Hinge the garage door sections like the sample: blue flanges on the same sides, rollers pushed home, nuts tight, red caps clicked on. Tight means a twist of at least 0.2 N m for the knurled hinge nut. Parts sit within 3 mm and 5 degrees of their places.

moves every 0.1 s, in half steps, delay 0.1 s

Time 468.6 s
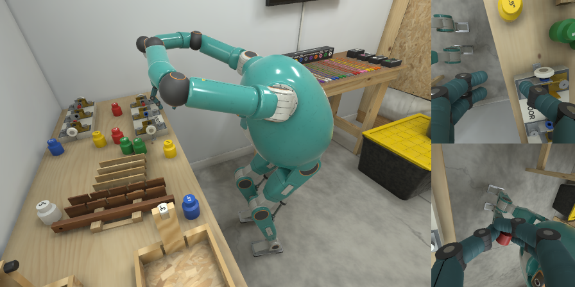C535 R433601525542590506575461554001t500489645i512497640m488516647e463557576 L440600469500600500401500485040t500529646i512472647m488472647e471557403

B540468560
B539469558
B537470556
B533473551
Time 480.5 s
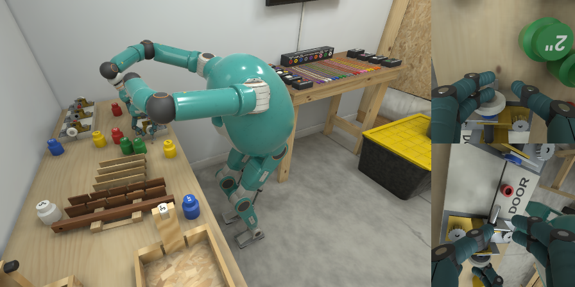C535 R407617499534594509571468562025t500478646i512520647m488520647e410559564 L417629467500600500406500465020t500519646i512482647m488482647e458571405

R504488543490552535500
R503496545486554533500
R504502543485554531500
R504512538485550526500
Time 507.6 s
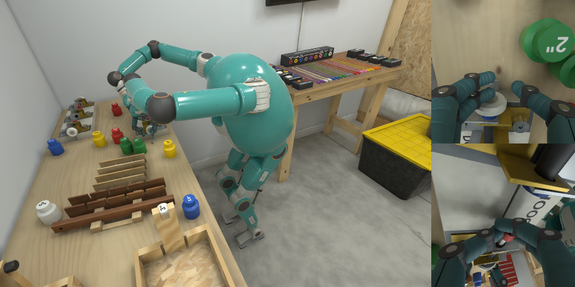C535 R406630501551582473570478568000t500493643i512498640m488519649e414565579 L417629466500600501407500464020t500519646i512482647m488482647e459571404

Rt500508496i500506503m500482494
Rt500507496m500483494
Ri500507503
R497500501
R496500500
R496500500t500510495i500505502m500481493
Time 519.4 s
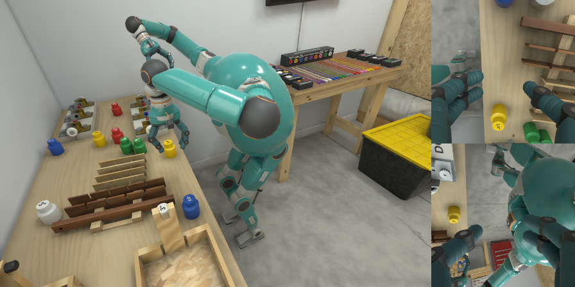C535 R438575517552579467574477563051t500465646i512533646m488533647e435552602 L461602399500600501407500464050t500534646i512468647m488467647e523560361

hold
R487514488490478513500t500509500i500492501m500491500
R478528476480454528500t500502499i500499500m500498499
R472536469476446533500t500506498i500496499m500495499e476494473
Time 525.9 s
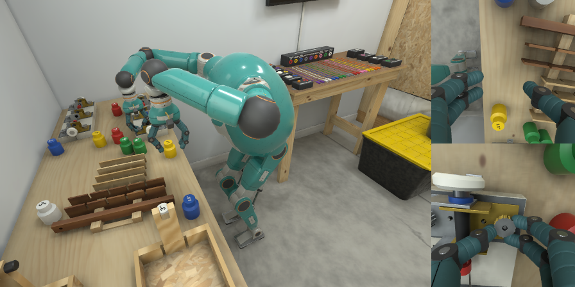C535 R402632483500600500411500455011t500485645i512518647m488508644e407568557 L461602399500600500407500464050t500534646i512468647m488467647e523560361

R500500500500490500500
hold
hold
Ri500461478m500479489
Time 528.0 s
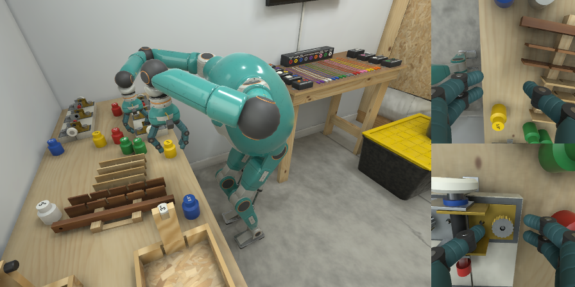C535 R402631482500600500412500453049t500467645i512533646m488533647e407568557 L461602399500600501407500464050t500534646i512468647m488467647e523560361

R494424504t500492501
R467406506t500497501
R440406508t500504500
R420418510e505470487
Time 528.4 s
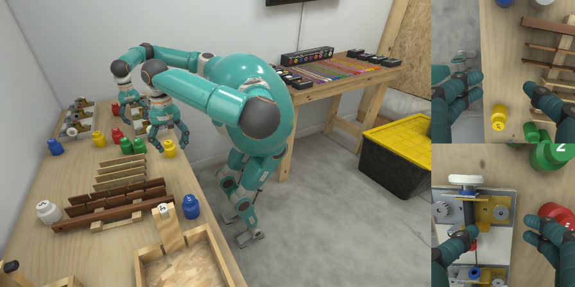C535 R395613483500600500411500453055t500461646i512533646m488533647e408561557 L461602399500600501407500464050t500534646i512468647m488467647e523560361

R410432513t500505499e506474481
R408438514e504476474
R416448511
R429454510
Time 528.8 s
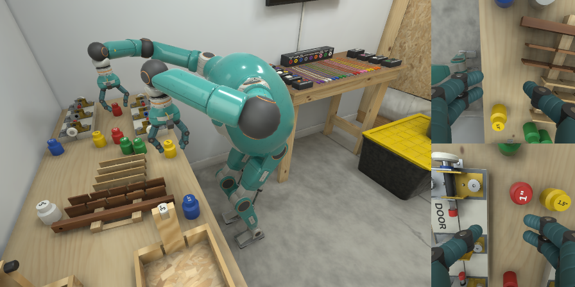C535 R378600486500600500412500453051t500466645i512533646m488533647e409556551 L461602399500600501407500464050t500534646i512468647m488467647e523560361

R448468507
R474484505
hold
R500500500
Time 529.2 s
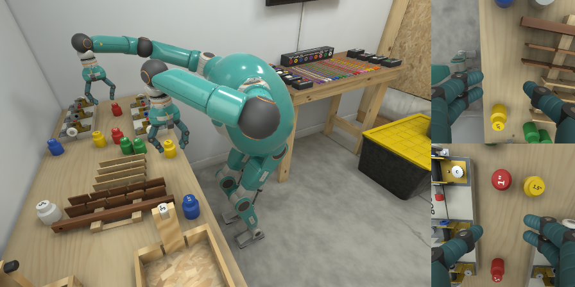C535 R369595487500600500412500453050t500466645i512533646m488533647e409555547 L461602399500600501407500464050t500534646i512468647m488467647e523560361

hold
hold
hold
hold
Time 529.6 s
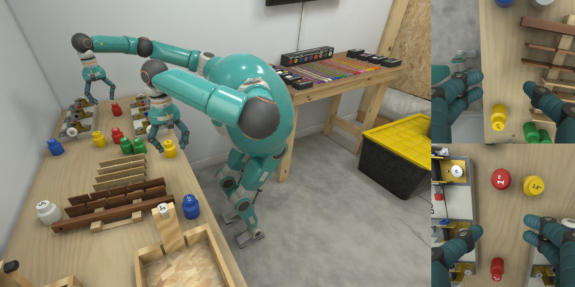C535 R369595487500600500412500453050t500466645i512533646m488533647e409555547 L461602399500600501407500464050t500534646i512468647m488467647e523560361

hold
hold
hold
hold
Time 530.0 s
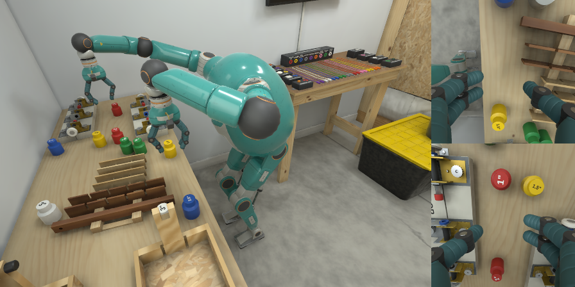C535 R369595487500600500412500453050t500466645i512533646m488533647e409555547 L461602399500600501407500464050t500534646i512468647m488467647e523560361

done
